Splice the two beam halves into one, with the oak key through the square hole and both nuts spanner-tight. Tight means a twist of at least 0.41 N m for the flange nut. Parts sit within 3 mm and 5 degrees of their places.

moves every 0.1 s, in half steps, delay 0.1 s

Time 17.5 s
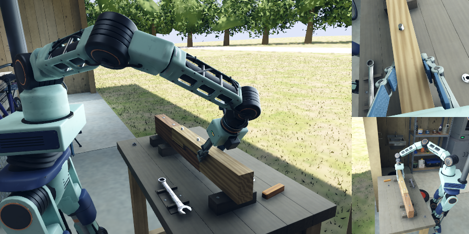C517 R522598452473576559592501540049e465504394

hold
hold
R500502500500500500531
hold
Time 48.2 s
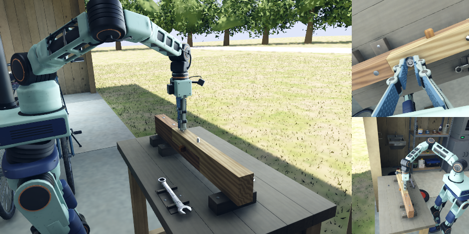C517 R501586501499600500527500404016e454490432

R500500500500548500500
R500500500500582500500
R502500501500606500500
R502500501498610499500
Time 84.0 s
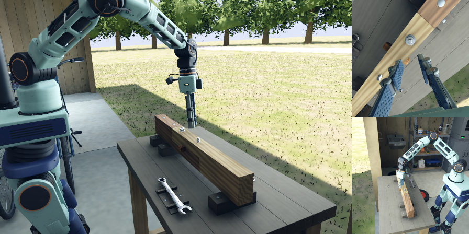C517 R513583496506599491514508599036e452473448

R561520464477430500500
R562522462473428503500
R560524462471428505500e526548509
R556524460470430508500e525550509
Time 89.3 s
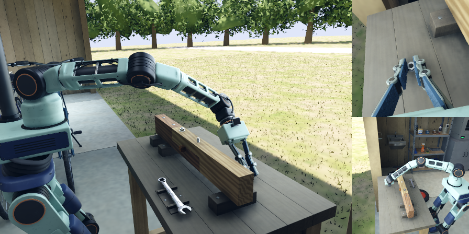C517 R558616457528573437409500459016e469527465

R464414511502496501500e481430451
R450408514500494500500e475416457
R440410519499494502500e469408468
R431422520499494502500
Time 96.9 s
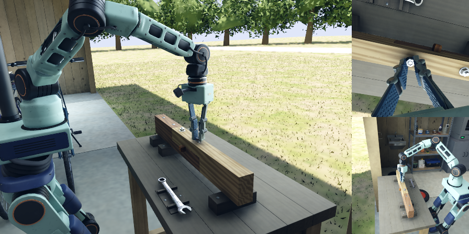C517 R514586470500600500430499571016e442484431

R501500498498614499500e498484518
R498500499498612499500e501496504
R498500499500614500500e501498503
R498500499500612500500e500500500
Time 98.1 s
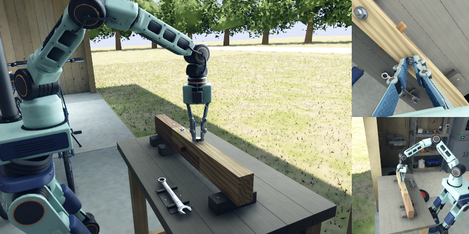C517 R514587470500600500598500480016e442480436

hold
R500500500500504500500
hold
hold
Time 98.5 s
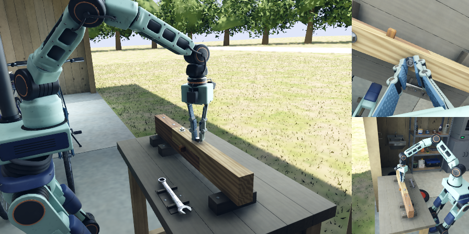C517 R514587470500600500588500452016e442479438

R500500500500484500510
R500500500500466500500
R500500500500434500500
R500500500500402500500
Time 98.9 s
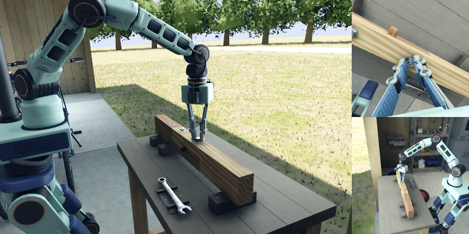C517 R514587470500600500593500463022e442480437

R500500500500390500500
R500500500500388500500
R500500500500386500500
R500500500500388500500
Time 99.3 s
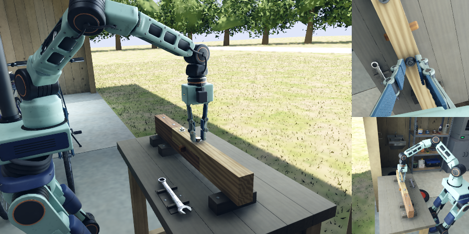C517 R514586470500600500592500540026e443485430

R501500498500388500500
R500502500500386500500
R500502500500386500500
R500500500499390502500
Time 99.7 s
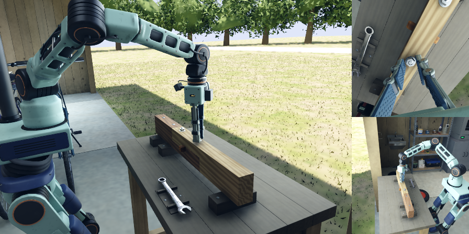C517 R514587469500600500530500595026e443492425

R500500500500390500500
R502500501500388500500
R500500500500386500500
R499500502500388500500
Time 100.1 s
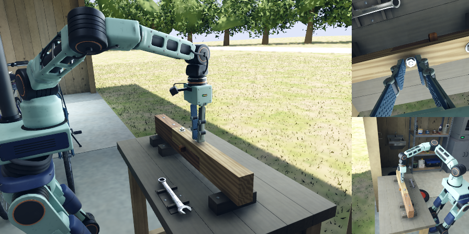C517 R515586469500600500449500586026e444498421

R499502502500388500500
R500500500500388500500e506528489
R500500500500388500500e503510497
R500500500500388500500
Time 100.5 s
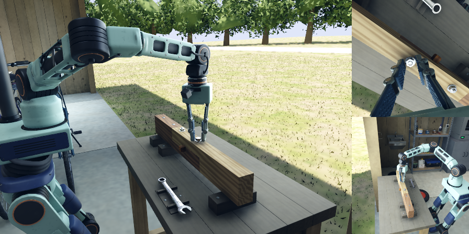C517 R515586470499600500402499518026e445504418

R499500502500388500500
R500502500500388500500e499496502
R500500500500388500500
R499498502500388500500e500500500
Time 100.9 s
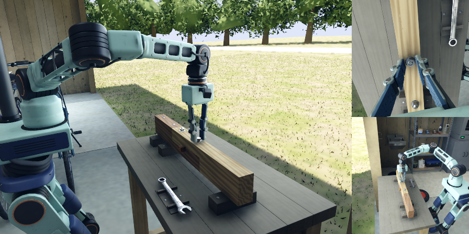C517 R515587470499600500422499438026e445504418

R501500498500388500500e497494501
R501500498500396500500
R499500502500436500500
R500500500500478500500
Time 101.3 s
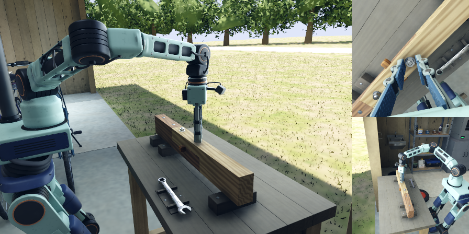C517 R514586470499600500493499400026e445505418

R500500500500496500500
hold
R500502500500500500474
hold
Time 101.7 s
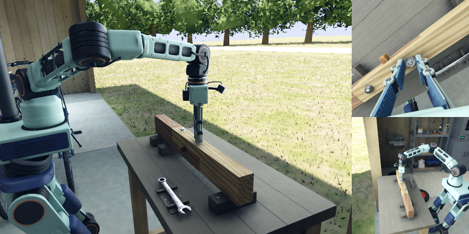C517 R515586470499600499503500400026e445505418

hold
hold
R500500500
hold
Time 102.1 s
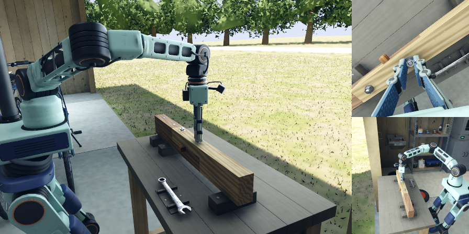C517 R514587470499600499503499400016e445505418

R500500500500502500500
R500500500500514500500
R500500500500534500500
R500500500500568500500
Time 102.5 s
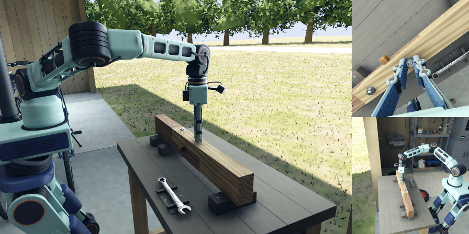C517 R514587470499600500495500400016e445505418

R500500500500600500500
R500500500500614500500
R500500500500614500500
R500500500500614500500
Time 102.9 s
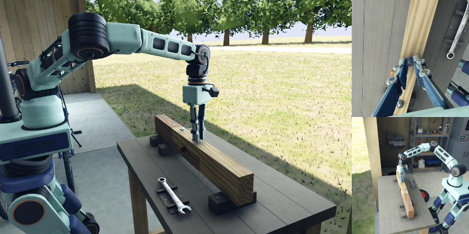C517 R514587470499600500429499430016e445500420

R500500500498616499500
R500500500498618499500
R500500500500618500500
R501500498500614500500
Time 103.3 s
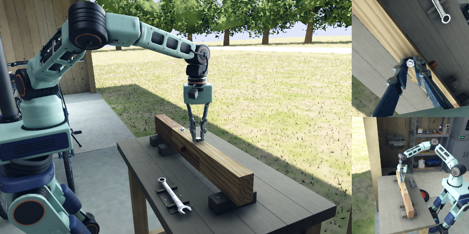C517 R514587470499600500400499510016e444494424

R501500498500616500500
R501500498500618500500
R501500498500616500500
R500500500500616500500
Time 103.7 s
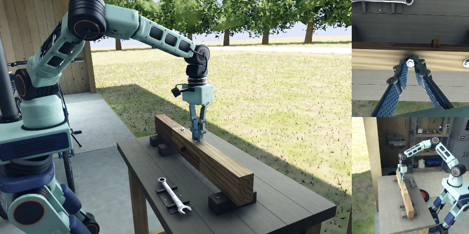C517 R514587470500600500444500583016e443488428

R500500500499616502500
R501500498499616502500e498470535
R501500498500616500500e498480523
R500500500498616499500e499494508
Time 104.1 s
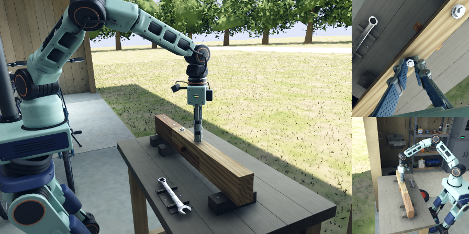C517 R514587470499600500528500596016e442482435

R500500500500618500500e499498504
R500500500500618500500e500500500
R500500500499614502500e501502498
R498500499500616500500e501498503
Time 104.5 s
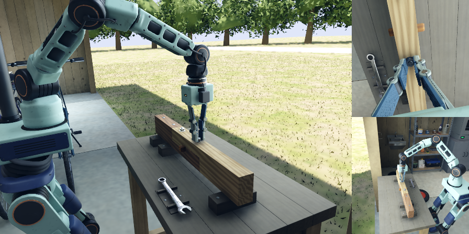C517 R514587470500600500592500539016e442481436

R498500499500616500500e499498502
R500500500499618502500
R500500500499614502500
R500500500500590500500
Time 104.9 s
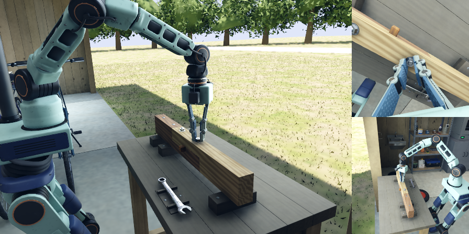C517 R514587470499600500589501455016e442480437

R500500500498566499500
R500500500498556499500
R498502499500552500500e498478542
R499500497502544501500e498470559
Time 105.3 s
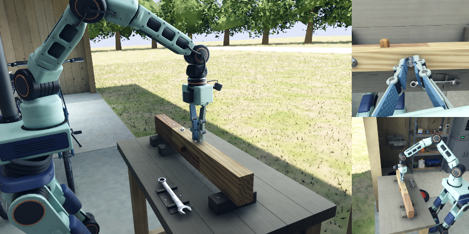C517 R514587470500600500556500417016e442477442

R501498498500524500500
hold
hold
R501498498497486501510
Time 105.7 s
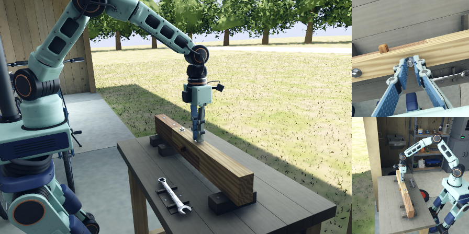C517 R514587470500600501542501409016e441473449

R499498497497466501500e503512473
R498498499500430500500e501526448
R500500500500400500500
R499500502500386500500e505538443
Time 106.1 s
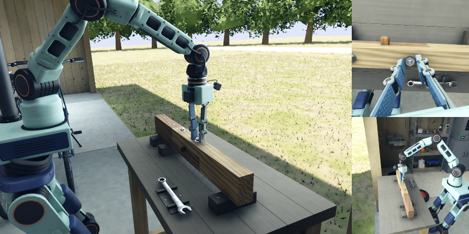C517 R514587469499600500573500432026e442475444

R499500502500386500500
R501500496502382501500
R500500500502382501500
R499502502500384500500
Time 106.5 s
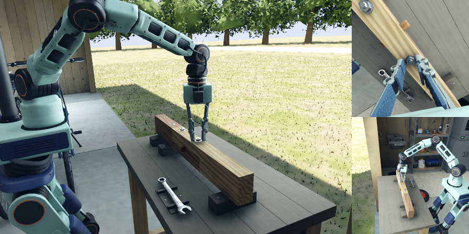C517 R514586469499600500599501513026e442483433

R500502500500384500500
R500500500500386500500
R500500500500384500500
R500500500500384500500
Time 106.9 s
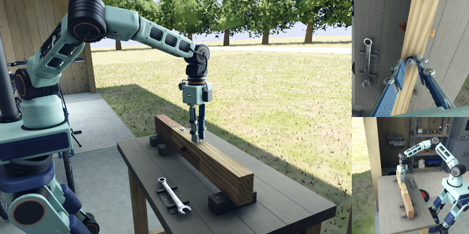C517 R514586469500600500554500584026e443489427

R503500499499384502500e505522487
R502500501499382502500
R499500502500384500500
R498502499502384501500
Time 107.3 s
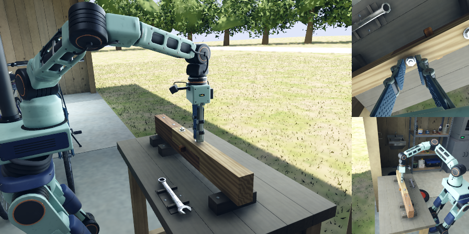C517 R515586470499600500469500595026e444494423

R501502498500386500500
R502500501500384500500
R499500502500384500500
R500500500500384500500
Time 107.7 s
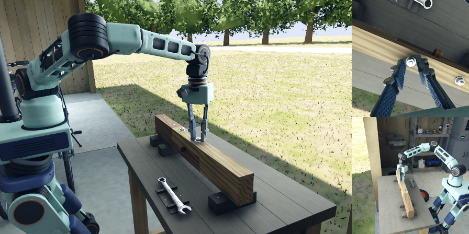C517 R515586469499600500407499538026e445500420

R500502500500384500500
R500500500500384500500e501504498
R500500500500384500500
R499500502500382500500e502496505
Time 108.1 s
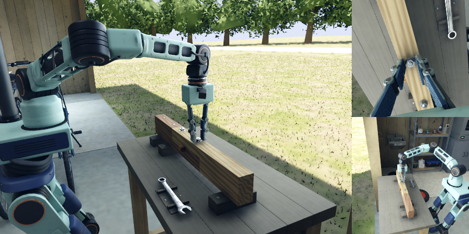C517 R515586469499600500412499453026e445504418

R500500500500384500500
R500498500500384500500e501504498
R498500499500382500500e501506498
R500502500500382500500
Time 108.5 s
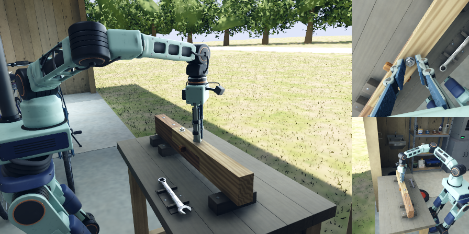C517 R515586469499600499480499402026e445505418

R500500500500390500500
R500500500502434501500
R500500500500476500500
hold
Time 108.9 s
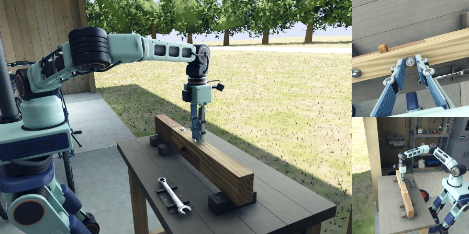C517 R514586469499600500542500409026e445508417

hold
R499500502500502500474
hold
R500500500
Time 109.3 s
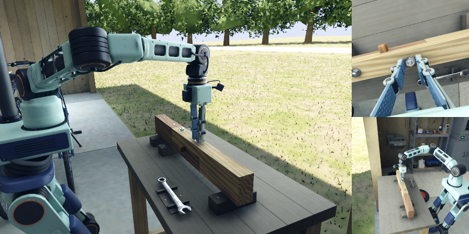C517 R514586470500600499542500409024e445508417

hold
hold
hold
R501500498500502500500
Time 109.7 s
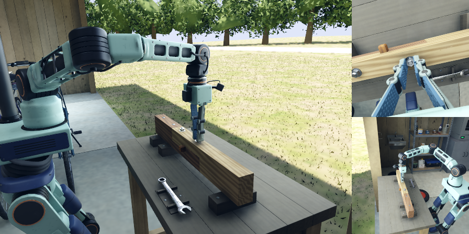C517 R514586470500600499542500409016e446508417

R501500498500514500500
R500500500500532500500
R500500500500568500500
R501500498500600500500
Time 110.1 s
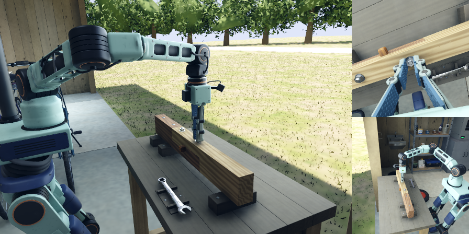C517 R514586470499600499525500403016e445507417

R501500498500614500500
R501500498500616500500
R501500498500614500500
R501500498498616499500
